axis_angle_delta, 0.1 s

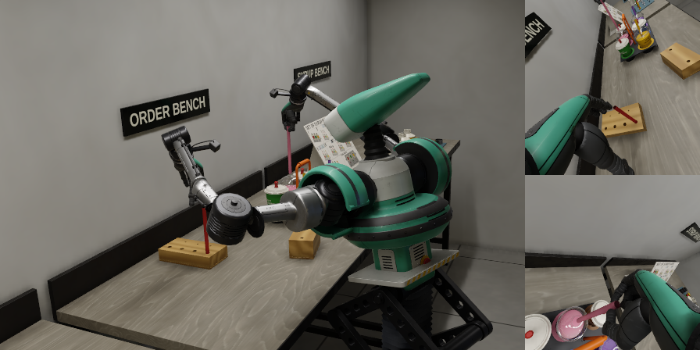R 693 -259 327, 1 0 -100, 91 -41 2, 3, tips 17 32 107, 18 57 108, 7 44 72, -9 40 65, -21 39 58. L 459 360 263, 0 0 -100, -64 77 0, 96, tips 15 12 123, 21 -106 124, 4 -106 125, -13 -107 122, -28 -104 102. Base. Camera -902 1295 751, 73 -64 -26, -67 -74 -5

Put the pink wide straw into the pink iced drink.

right position: 0.1 0.1 -0.3; gripper: 0.2; thumb: 0.0 0.0 0.0; index: 0.0 -0.1 0.0; middle: 0.0 0.0 0.0; ring: 0.0 0.0 0.0; little: 0.0 0.0 0.0
left position: 0.0 0.0 0.0; rotation: -0.10 0.42 0.90 0.1
base: 0.0 0.0 0.0
